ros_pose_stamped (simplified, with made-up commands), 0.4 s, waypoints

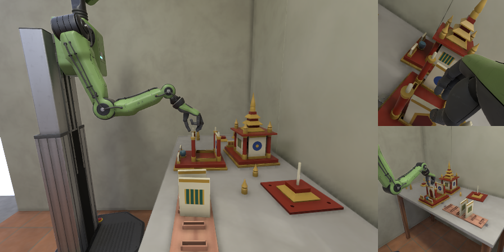R 566 -164 175, 6 7 -100, 99 -14 5, 24, tips 15 27 124, 24 67 125, 7 67 125, -10 40 66. Base. Camera 414 -991 354, 15 97 -19, 99 -16 -3
pose: {position: {x: 0.5658, y: -0.1637, z: 0.1751}, orientation: {x: -0.753, y: -0.657, z: -0.046, w: 0.009}}
gripper: {position: 0.0244}
thumb: {thumb_x: 0.0152, thumb_y: 0.0272, thumb_z: 0.1243}
index: {index_x: 0.0236, index_y: 0.0666, index_z: 0.1255}
middle: {middle_x: 0.0066, middle_y: 0.0667, middle_z: 0.1255}
ring: {ring_x: -0.0101, ring_y: 0.0401, ring_z: 0.0659}
base: {forward: 0.0000, left: 0.0000, turn_left: 0.000}

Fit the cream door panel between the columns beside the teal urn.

pose: {position: {x: 0.5665, y: -0.1633, z: 0.1741}, orientation: {x: -0.753, y: -0.656, z: -0.045, w: 0.008}}
gripper: {position: 0.0179}
thumb: {thumb_x: 0.0152, thumb_y: 0.0332, thumb_z: 0.1243}
index: {index_x: 0.0236, index_y: 0.0616, index_z: 0.1255}
middle: {middle_x: 0.0066, middle_y: 0.0607, middle_z: 0.1255}
ring: {ring_x: -0.0101, ring_y: 0.0402, ring_z: 0.0659}
